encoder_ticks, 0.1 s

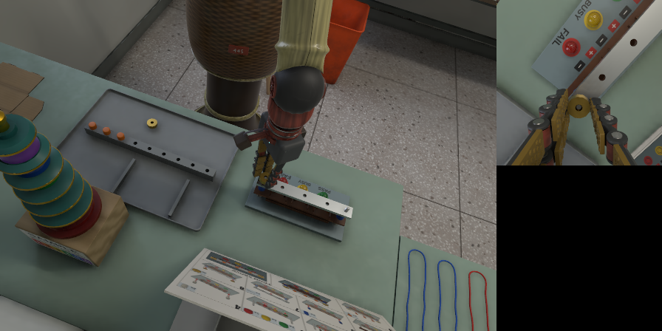R joints -9 32 35 78 0 34 -109, 637 99 111, 0 0 -100, 89 46 0, 26. Torso joints 340. Base. Camera 1016 -1 743, -53 8 -84, -6 99 13
1944,2410,2450,2939,2053,2438,812,26,340,0,0,2048

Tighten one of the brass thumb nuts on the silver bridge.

1943,2413,2449,2938,2046,2442,1149,14,340,0,0,2048
